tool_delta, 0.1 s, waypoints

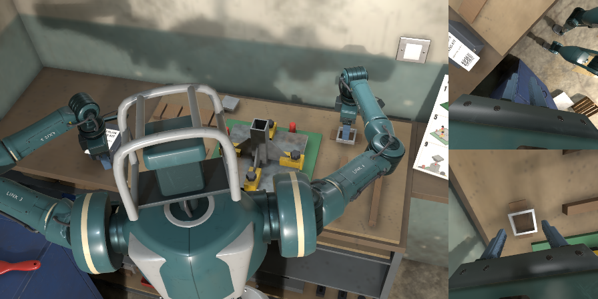R 285 1209 1106, 0 100 0, -29 0 -96, 74. L -428 1059 896, 0 100 0, 29 0 -96, 24. Base. Camera 1280, -7 76 65, 100 9 0

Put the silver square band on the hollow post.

R500500515501500499500 L500500501500498500500 B500500500
